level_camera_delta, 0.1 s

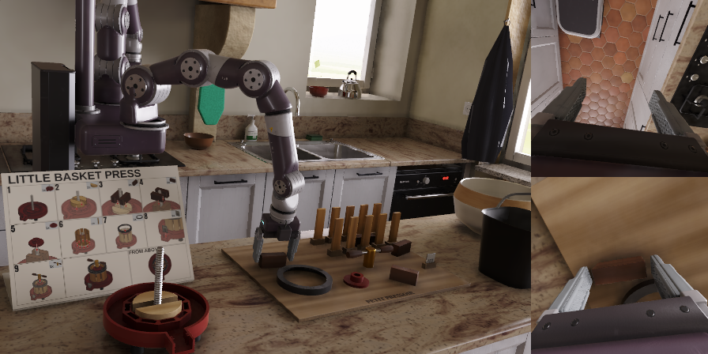R 78 581 1367, -7 98 20, 95 1 31, 88. L -482 271 2036, 0 100 0, -49 0 87, 94. Base. Camera 623, 2 26 97, 100 -10 0

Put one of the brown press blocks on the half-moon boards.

R500500500500500500448 L500500500 B500500500
